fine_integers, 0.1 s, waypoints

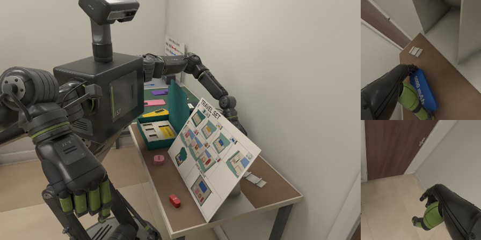R 330 -447 331, -1 -1 -100, 97 -26 -1, 30, tips 15 16 124, 15 78 125, 6 44 75, -10 40 66, -21 39 60. L 462 335 18, 5 5 -100, -69 72 0, 96, tips 15 17 120, 21 -114 119, 4 -114 120, -13 -113 118, -28 -107 100. Base. Camera 581 -686 680, -32 83 -47, 92 39 6
33024,-44720,33081,-24946,-19093,165,2978,1510,1583,12444,1523,7769,12539,634,4352,7475,-968,4014,6636,-2144,3883,5997,46199,33472,1793,-11476,28492,477,9600,1545,1683,11957,2113,-11420,11899,393,-11402,12025,-1271,-11332,11773,-2809,-10739,10018,0,0,0

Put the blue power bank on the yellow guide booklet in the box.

32969,-44803,33065,-24947,-19094,152,2932,1532,1626,12460,1470,7743,12534,634,4375,7449,-975,4013,6587,-2090,3891,5944,44910,34882,2232,-16792,25814,714,9600,1431,480,12246,2121,-10423,12294,394,-11094,12113,-1275,-10974,11892,-2810,-10734,10022,-28,21,2
